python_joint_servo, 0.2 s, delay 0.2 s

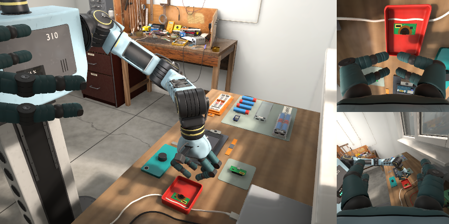R joints 38 52 -2 105 130 -76 65, 454 -187 429, 14 98 -11, 94 -17 -28, 112, tips 19 -66 131, 19 66 131, -19 66 131, -19 -66 131. L joints 50 26 -56 90 48 -94 52, 529 119 44, 16 -2 -99, -99 -7 -15, 13, tips 19 15 109, 19 -14 108, -19 -14 109, -19 14 109. Torso joints 661. Base. Camera 740 -343 531, -48 73 -49, 83 55 1
right.servo_j([0.664, 0.900, -0.037, 1.836, 2.264, -1.329, 1.139])
right.gripper.move(0.112)
right.move_thumb(0.019, -0.066, 0.131)
right.move_index(0.019, 0.066, 0.131)
right.move_middle(-0.019, 0.066, 0.131)
right.move_ring(-0.019, -0.066, 0.131)
left.servo_j([0.880, 0.461, -0.975, 1.571, 0.843, -1.649, 0.911])
left.gripper.move(0.013)
left.move_thumb(0.019, 0.015, 0.109)
left.move_index(0.019, -0.014, 0.108)
left.move_middle(-0.019, -0.014, 0.109)
left.move_ring(-0.019, 0.014, 0.109)
torso.move(0.661)
base.move(0.000, 0.000, 0.000)

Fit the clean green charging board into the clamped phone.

right.servo_j([0.665, 0.899, -0.039, 1.833, 2.264, -1.330, 1.138])
left.servo_j([0.923, 0.587, -0.895, 1.344, 0.917, -1.533, 0.594])
left.move_thumb(0.019, 0.014, 0.108)
left.move_index(0.019, -0.014, 0.109)
left.move_middle(-0.019, -0.015, 0.109)
left.move_ring(-0.019, 0.015, 0.109)
